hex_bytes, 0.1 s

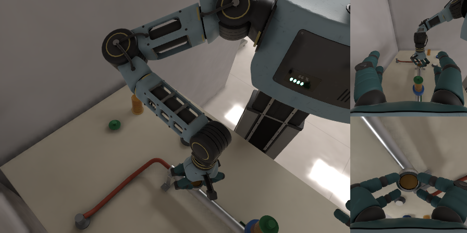R 109 651 260, 0 100 0, -97 0 -24, 28, tips 19 -22 109, 19 22 108, -19 23 109, -19 -23 109. L 307 411 62, -86 7 51, 51 10 85, 112, tips 19 66 131, 19 -66 131, -19 -66 131, -19 66 131. Base. Camera 753, 6 80 60, 100 -8 0

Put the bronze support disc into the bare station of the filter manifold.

8008007F2800800800BB6800800800800811802800800800800800800800800800800800800000800800800800800800800800800800800800800800800
